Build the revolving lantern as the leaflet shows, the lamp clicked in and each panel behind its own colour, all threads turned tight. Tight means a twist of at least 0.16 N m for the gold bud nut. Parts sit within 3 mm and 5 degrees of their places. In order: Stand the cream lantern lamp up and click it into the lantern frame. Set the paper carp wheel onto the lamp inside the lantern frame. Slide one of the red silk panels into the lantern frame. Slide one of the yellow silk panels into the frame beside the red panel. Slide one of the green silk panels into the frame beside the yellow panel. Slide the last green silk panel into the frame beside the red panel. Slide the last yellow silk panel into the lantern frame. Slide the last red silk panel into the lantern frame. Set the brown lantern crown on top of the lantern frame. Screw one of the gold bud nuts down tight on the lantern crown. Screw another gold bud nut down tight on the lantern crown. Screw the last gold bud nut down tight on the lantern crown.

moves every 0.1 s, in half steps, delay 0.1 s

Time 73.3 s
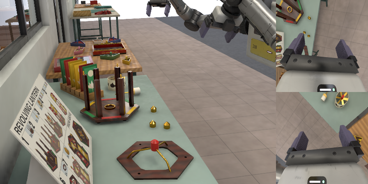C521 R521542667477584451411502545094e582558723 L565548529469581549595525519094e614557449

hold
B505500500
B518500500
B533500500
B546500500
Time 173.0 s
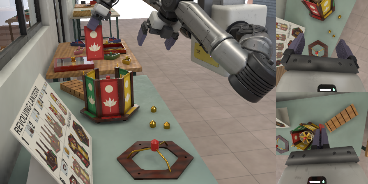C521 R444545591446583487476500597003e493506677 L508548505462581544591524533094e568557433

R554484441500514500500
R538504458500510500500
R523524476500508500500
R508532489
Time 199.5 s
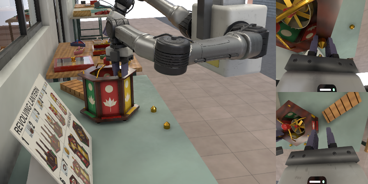C521 R459556602450585485470500596027e500509688 L477585539501600500585499448025e520550470

L500500500500616500500e500498500
L500500500500616500500
L500500500500616500500
L500500500500618500500
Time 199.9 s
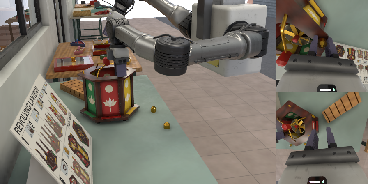C521 R459556602450585485470500596027e499509688 L477585539501600500516500401025e520550470

L500500500500618500500
L500500500500610500510
L500500500500578500508
L500500500500542500500
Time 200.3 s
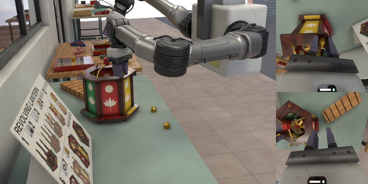C521 R459556602450585485470500596027e499509688 L477585539500600499435500424025e520551470

L500500500500518500500
hold
hold
hold
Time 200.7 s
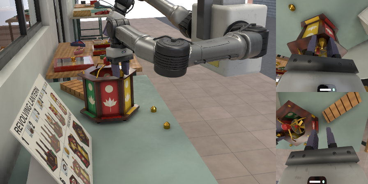C521 R459556602450585485470500596027e499509688 L477585539500600499422500438033e520552470

hold
L500500500500450500500
L500500500500402500500
L500500500500386500500
L500500500500384500500
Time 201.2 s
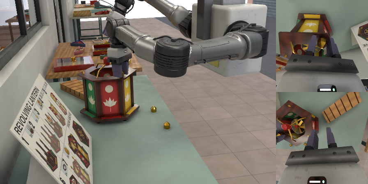C521 R459556602450585485470500596027e499509688 L477585539500600499458500409033e520551470

L500500500500384500500e500492500
L500500500500384500500
L498500500500384500500
L500500500500384500500
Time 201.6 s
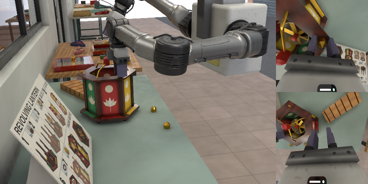C521 R459556602450585485470500596027e499508688 L477585539501600500542499409033e520550470

L500498500500384500500
L500500500500384500500
L500500500500384500500e503492496
L500500500500384500500
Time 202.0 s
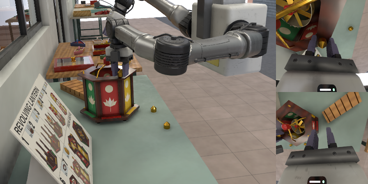C521 R459556602450585485470500596027e499509688 L477585539501600500597499474033e520550470

L500500498498384500500
L500500498498384500500
L500498500500384500500
L500498500500384500500
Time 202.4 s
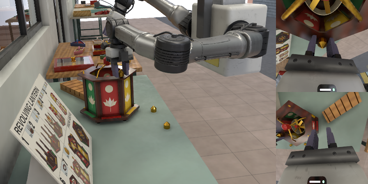C521 R459556602450585485470500596027e499509688 L477585539501600500582499557033e520549470

L500500500500384500500
L500502500500384500500
L500500500500384500500e502486498
L500500500498384500500
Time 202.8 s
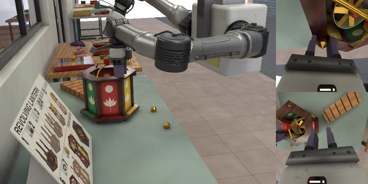C521 R459556602450585485470500596027e499509688 L477585539501600501509499600033e520548470

L500498500498384500500
L500498502500384500500
L500500500500384500500
L500502498498384500500
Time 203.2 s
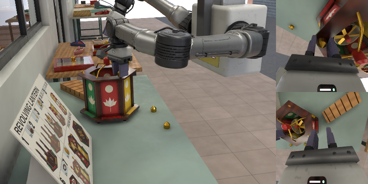C521 R459556602450585485470500595027e500509688 L477585539500600501429500571033e520545470

L500500500498384500500
L500498502500390500488
L500500500500422500500
L500500498500458500500
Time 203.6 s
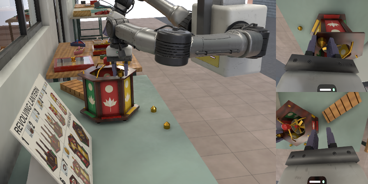C521 R459556602450585485470500596027e500509688 L477585539500600500400500497033e520544470

L500500500500484500500
hold
L500500500500500500500
hold
hold
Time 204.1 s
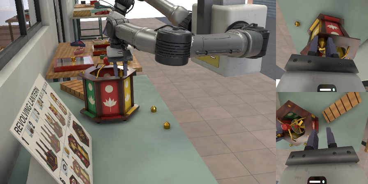C521 R459556602450585485470500596027e500509688 L477585539500600500401500485025e521543470

hold
L500500500500548500500
L500500500500596500500
L500500500500616500500
L500500500500616500500
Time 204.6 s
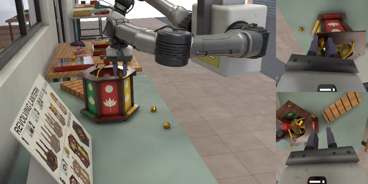C521 R459556602450585485470500596027e500509688 L477585539500600500402500520025e520544470

L500500500502616500500
L500500500502616500500
L500500500500616500500
L500500500500616500500
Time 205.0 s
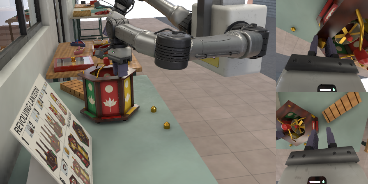C521 R459556602450585485470500596027e500509688 L477585539500600500452500588025e520546470

L500500500502616500500
L500500498502616500500
L500500498500616500500e500500500
L500500498500616498500
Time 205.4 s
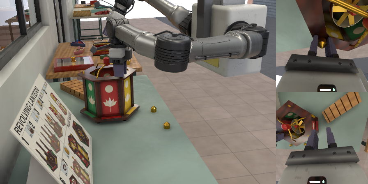C521 R459556602450585485470500596027e500509688 L477585539500600500537500593025e520548470

L500500498500616498500
L500500498500616500500
L500500498502616500500
L500500498500616498500
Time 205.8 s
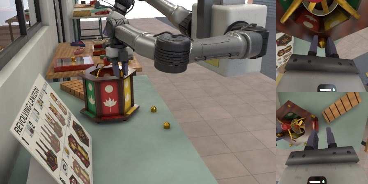C521 R459556602450585485470500596027e500509688 L477585539500600500595500532025e520549470

L500500498500616500500
L498500498500616500500
L498500498500616500500
L498500498500616500500
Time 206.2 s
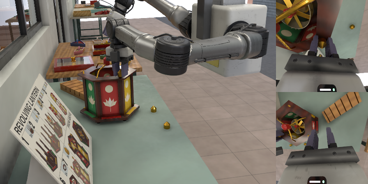C521 R459556602450585485470500596027e500509688 L477585539501600500585499448025e520550470

L498500500500616500500
L498500500500616500500
L498500500500616500500
L498500500500616500500
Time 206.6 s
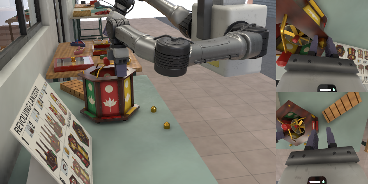C521 R459556602450585485470500595027e499509688 L477585539500600500515499401025e520551470

L498500500500618500500
L500500500500610500510
L500500500500578500508
L500500500500542498500
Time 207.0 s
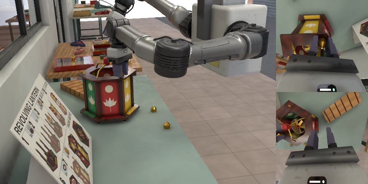C521 R459556602450585485470500596027e500509688 L477585539500600499435499424025e520552470

L500500502500516498500
L500500502500504500500
hold
hold
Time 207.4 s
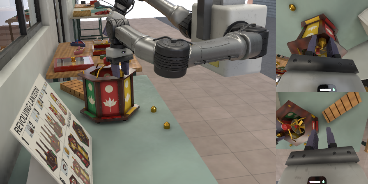C521 R459556602450585485470500596027e500509688 L477585539500600500422500438033e520552471

hold
hold
L500500500500452500500
L500500500500404500500e500492500
L500500500500386500500
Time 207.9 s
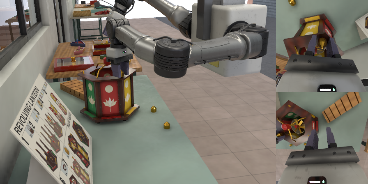C521 R459556602450585485470500596027e500509688 L477585539500600500439500420033e520552471

L498498500500384500500
L500500500500382500500
L500500500498384500500
L500500500498384500500
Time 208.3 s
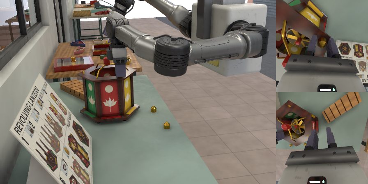C521 R459556602450585485470500596027e499509688 L477585539500600500522500402033e520551470

L500500500500384500500
L500500500500384500500e503492496
L500500500500384500500
L500498500500384500500
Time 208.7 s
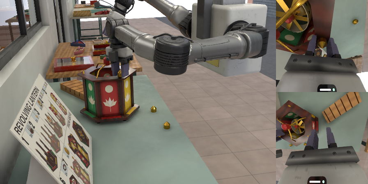C521 R459556602450585485470500596027e499509688 L477585539501600500589499454033e520550470

L500500500500384500500
L500500500500384500500
L500500498498384500500
L500500498498384500500
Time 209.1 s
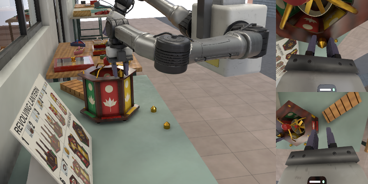C521 R459556602450585485470500596027e499509688 L477585539501600501593499538033e520549470

L500500500500384500500
L500500500500384502500
L500500500498384500500
L500500500500382500500e502486498
